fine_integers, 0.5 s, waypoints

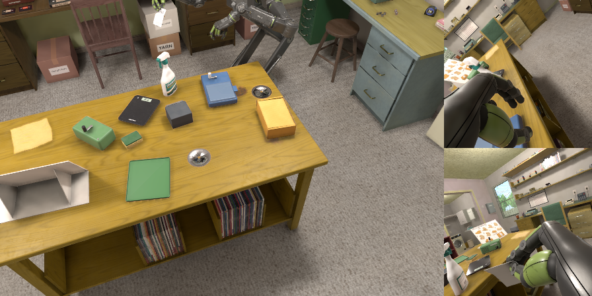R 557 -267 997, 46 83 -33, 85 -29 44, 0, tips 14 41 123, 24 48 125, 6 54 124, -10 43 56, -22 42 51. L 456 217 968, 19 -9 -98, -88 42 -21, 39, tips 15 -20 125, 23 -74 126, 6 -74 125, -10 -40 66, -21 -39 59. Base. Camera 1598 1689 2125, -39 -51 -76, -77 64 -3
55691,-26708,99667,-16567,-16250,-15787,0,1449,4068,12311,2401,4792,12498,580,5370,12382,-996,4313,5607,-2185,4173,5086,45595,21732,96785,-16096,25437,-2682,3879,1495,-1997,12459,2328,-7385,12570,610,-7368,12520,-992,-3999,6590,-2131,-3921,5940,0,0,0

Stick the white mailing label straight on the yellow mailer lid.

55717,-26621,99669,-16570,-16243,-15782,0,1731,4868,12028,2211,4344,12345,554,4921,12138,-1018,4259,5572,-2147,4173,5081,45619,21802,96756,-16102,25446,-2689,3944,1543,-1960,12476,2327,-7444,12593,608,-7386,12526,-955,-3986,6545,-2110,-3921,5945,-9476,8751,-2252
